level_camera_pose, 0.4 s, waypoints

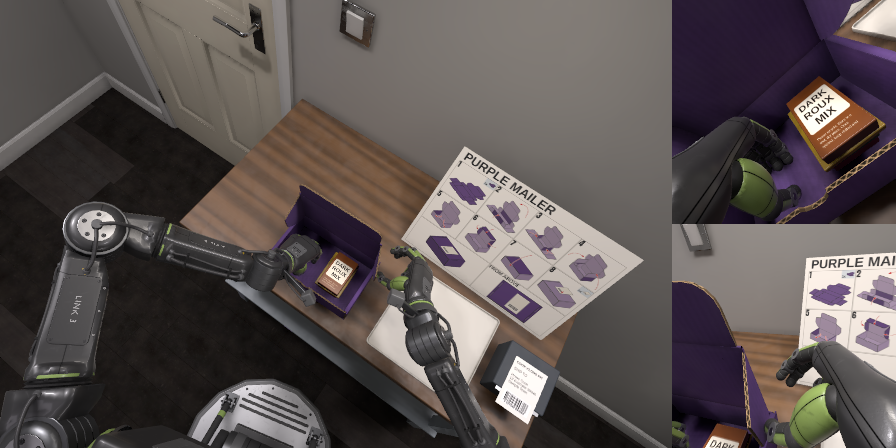R 177 820 283, -47 72 51, 62 -14 77, 46, tips 14 16 124, 24 77 125, 6 77 125, -10 40 66, -22 39 60. L -7 941 319, 4 100 4, -62 5 -78, 25, tips 15 -27 124, 21 -66 125, 4 -66 125, -13 -67 122, -27 -70 109. Base. Camera 1810, 6 91 42, 100 -7 0
R544705321453572551562486577046t500500500i500500500m500500500r500500500l500500500 L498735330504600504438505422025t500500500i500500500m500500500r500500500l500500500 B500500500

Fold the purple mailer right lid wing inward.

R538703325453573550561487578039t502502501i500496500m500495500 L498737330504600504438505422022t504497500i500500499
